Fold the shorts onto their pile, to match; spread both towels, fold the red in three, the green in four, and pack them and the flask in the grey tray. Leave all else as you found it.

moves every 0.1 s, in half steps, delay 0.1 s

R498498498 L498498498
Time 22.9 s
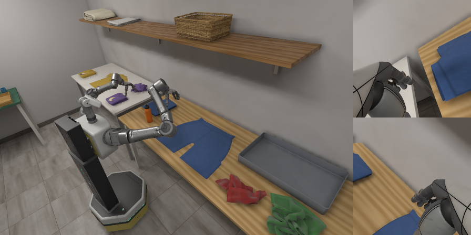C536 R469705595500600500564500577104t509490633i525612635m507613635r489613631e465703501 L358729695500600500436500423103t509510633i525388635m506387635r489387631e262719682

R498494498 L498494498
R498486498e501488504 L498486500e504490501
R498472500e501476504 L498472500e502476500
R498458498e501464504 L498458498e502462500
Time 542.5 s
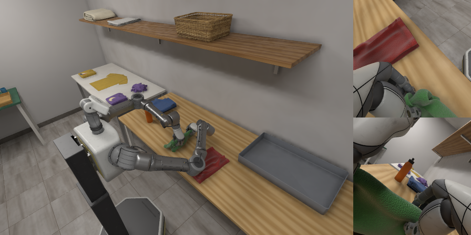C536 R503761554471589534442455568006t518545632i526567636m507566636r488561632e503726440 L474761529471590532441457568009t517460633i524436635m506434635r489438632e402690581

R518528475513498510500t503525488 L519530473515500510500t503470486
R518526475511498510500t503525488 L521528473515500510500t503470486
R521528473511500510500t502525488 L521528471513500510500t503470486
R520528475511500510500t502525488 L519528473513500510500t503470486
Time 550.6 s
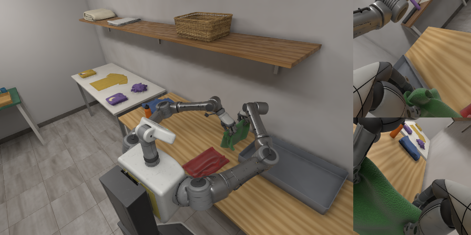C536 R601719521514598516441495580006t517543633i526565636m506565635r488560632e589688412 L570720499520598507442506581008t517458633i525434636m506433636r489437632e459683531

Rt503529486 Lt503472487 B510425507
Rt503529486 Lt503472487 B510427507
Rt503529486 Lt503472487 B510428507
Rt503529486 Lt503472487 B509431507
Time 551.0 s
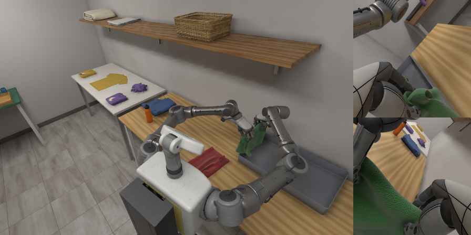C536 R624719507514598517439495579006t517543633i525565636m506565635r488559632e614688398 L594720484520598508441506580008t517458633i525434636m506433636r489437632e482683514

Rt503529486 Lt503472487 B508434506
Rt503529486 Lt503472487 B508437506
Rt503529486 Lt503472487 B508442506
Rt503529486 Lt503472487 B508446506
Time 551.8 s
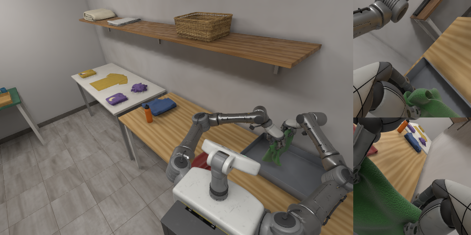C536 R659719486513598517437495577006t517543633i525565636m506565635r488559632e654688376 L630720462519598508438506578008t517458633i525434636m506433636r489437632e518683488

Rt503529486 Lt503472487 B504472503
Rt503529486 Lt503472487 B503478503
Rt503529486 Lt503472487 B502484502
Rt503529486 Lt503472487 B501490501
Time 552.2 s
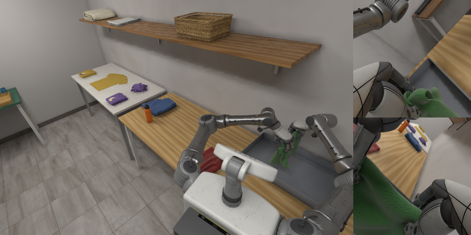C536 R668719481513598517436495577006t517543633i525565636m506565635r488559632e664688371 L638720458519598509437506578008t517458633i525434636m506433636r489437632e528683482

Rt503529486 Lt503472487
Rt503529486 Lt503472487
Rt503529486 Lt503472487
Rt503529486 Lt503472487
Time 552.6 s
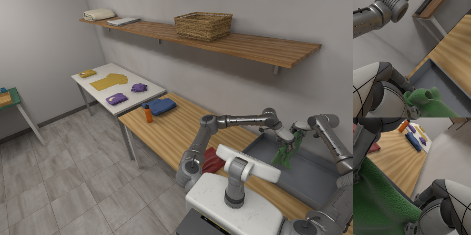C536 R669719481513598517436495577006t517543633i525565636m506565635r488559632e667688370 L639720457519598509437506578008t517458633i525434636m506433636r489437632e530683480

Rt503529486 Lt503472487
Rt503529486 Lt503472487
Rt503529486 Lt503472487
Rt503529486 Lt503472487
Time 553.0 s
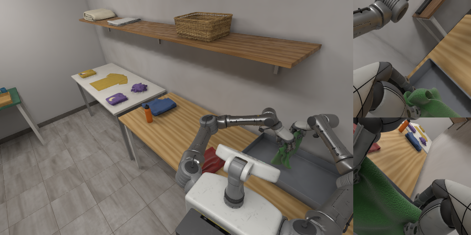C536 R669719481513598517436495577006t517543633i525565636m506565635r488559632e666688370 L639720457519598508437506578008t517458633i525434636m506433636r489437632e530683480

Rt503529486 Lt503472487
Rt503529486 Lt503472487
R498498498t503529486 L498498498500500500500t503472487
Rt503529486 Lt503472487
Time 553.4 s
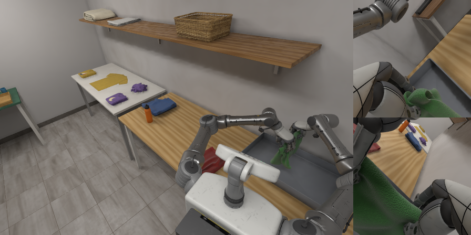C536 R668719481513598517436495577006t517543633i525565636m506565635r488559632e666688370 L639720457520598508437506578008t517458633i525434636m506433636r489437632e530683480

R496498497t503529486 Lt503472487
Rt503529486 Lt503472487
Rt503529486 Lt503472487
Rt503529486 Lt503472487
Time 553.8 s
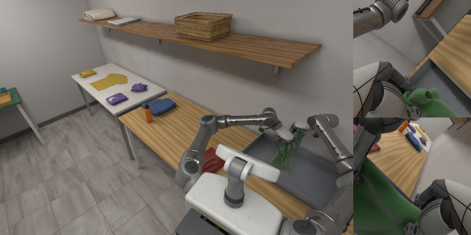C536 R668719481513598517436495577006t517543633i525565636m506565635r488559632e666688370 L639719457519598508438506578008t517458633i525434636m506433636r489438632e530683480

Rt503529486 Lt503472487
Rt503529486 Lt503472487
Rt503529486 Lt503472487
Rt503529486 Lt503472487
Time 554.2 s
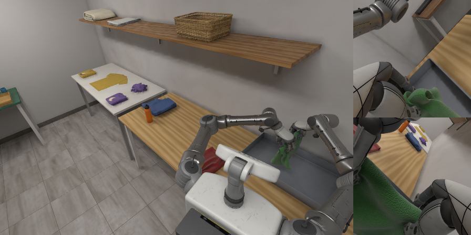C536 R668719481513598517436495577006t517543633i525565636m506565635r488559632e667688370 L639720457519598508438506578008t517458633i525434636m506433636r489438632e530683480

Rt503529486 Lt503472487
Rt503529486 Lt503472487
Rt503529486 Lt503472487
Rt503529486 Lt503472487
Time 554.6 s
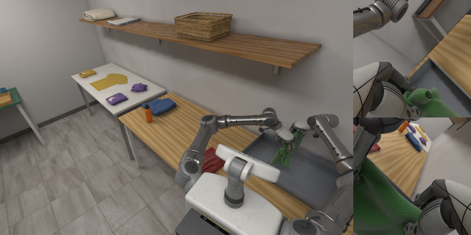C536 R668719481513598517436495577006t517543633i525565636m506565635r488559632e667688370 L639720457519598508438506578008t517458633i525434636m506433636r489438632e530683480

Rt503529486 Lt503472487
Rt503529486 Lt503472487
Rt503529486 Lt503472487
Rt503529486 Lt503472487
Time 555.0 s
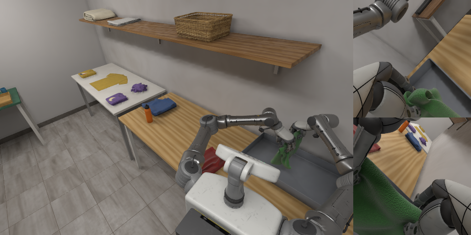C536 R668719481513598517436495577006t517543633i525565636m506565635r488559632e667688370 L639720457519598508438506578008t517458633i525434636m506433636r489438632e530683480

Rt503529486 Lt503472487
Rt503529486 Lt503472487
R498500500t503529486 L496498499t503472487
R495506507t503529486 L493506505t503472487
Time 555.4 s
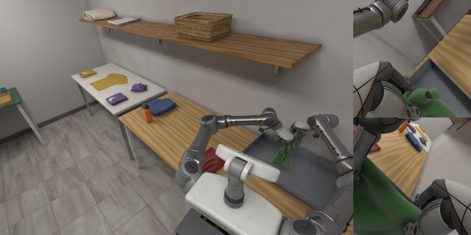C536 R668719481513598517436495577006t517543633i525565636m506565635r488559632e667688370 L639720457519598508438506578008t517458633i525434636m506433636r489438632e530683480

R492516515500500498500t503529486 L492516513t503472487
R488528522502498498500t503529486 L489528520502498498500t503472487
R487538528503498496500t503529486 L486538524503498496500t503472487
R488544526t503529486 L489544520503498496500t503472487
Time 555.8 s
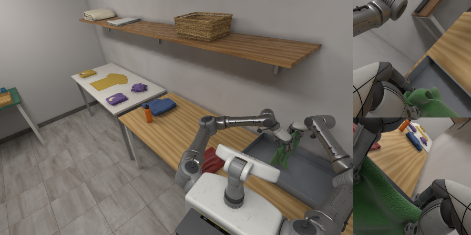C536 R667724484513597518435495576006t517543633i525565636m506565635r488559632e665690372 L638724460520598510437505578008t517458633i525434636m506433636r489438632e528685481

R491544521502500498500t503529486 L491546517503498496500t503472487
R496546512504498499500t503529486 L492546509504496499500t503472487
R497548504504498499500t503529486 L496548501t503472487
R501552496506498501500t503528486 L499550496504498501500t503472487
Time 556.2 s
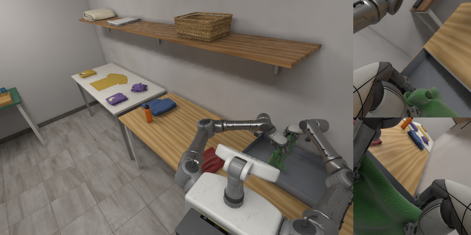C536 R666734489514597519434495575006t517543633i525565636m506565636r488559632e661695376 L637734464521597512436504577008t517458633i525435636m506433636r489438632e525691481

R503554492506498503500t503528486 L501554492506498503500t503472487e509524493
R508548489508498503500t503528486 L504548486507498505500t503472487e515512492
R511536484507498505500t503528486 L511538482507496505500t503471487
R521524471507498505500t503528486 L519526471509496506500t503471487
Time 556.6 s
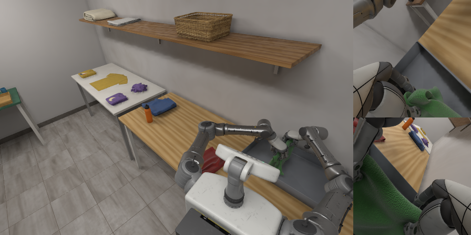C536 R666744488512597523433491574006t517543633i525565636m506565636r488559632e661702374 L638744463518597516435500576008t517459633i525435636m506433636r489438632e527695481

R531516460509498506500t503528487 L529516458509496506500t503471487
R538512453509498508500t503528487 L536510451511496508500t503471487m500512495
R538510453509498508500t503528487e518514464 L536510451511496508500t503471486r500504499
R536510455509496508500t503528487 L534510453511496508500t503471486
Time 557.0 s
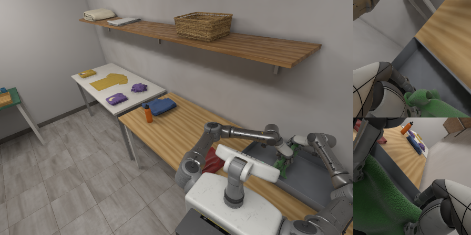C536 R673748480507596529433483572006t517543633i525565636m506565636r488560632e665708366 L644748456512597522434491574008t517459633i525435636m506433636r489438632e535695477

R533510459509496508500t503528487 L531512456511496508500t503470486
R526510466507498507500t503528487 L526508464509498508500t503470486
R518504475505498505500t503528487 L519504471507498505500t503470486i498519492
R508500485t503528487 L507502483t503470486
